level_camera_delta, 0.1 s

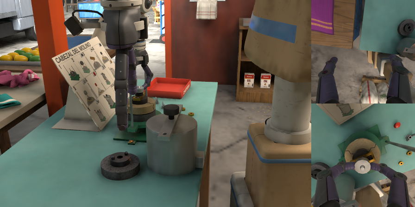R -68 380 1114, 0 100 0, 65 0 76, 28, tips 0 -24 130, 0 21 130. L -51 194 518, 0 100 0, 3 0 100, 126, tips 0 75 146, 0 -74 147. Base. Camera 522, -1 36 93, 100 3 0

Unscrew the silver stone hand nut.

R500499500500438500486t500508497i500489495 L500500500500500500500 B500500500
